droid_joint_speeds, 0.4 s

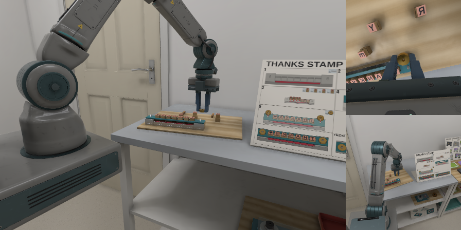R joints 9 32 -13 102 10 47 -36, 541 -165 78, 0 1 -100, 14 -99 -1, 23. Torso joints 482. Base. Camera -148 -553 276, 76 59 -27, 61 -79 0

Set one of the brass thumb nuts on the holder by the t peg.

[-0.19, 0.02, -0.38, 0.13, 0.28, -0.07, 0.94, 0.82, 0.001, 0.000, 0.000, 0.000]
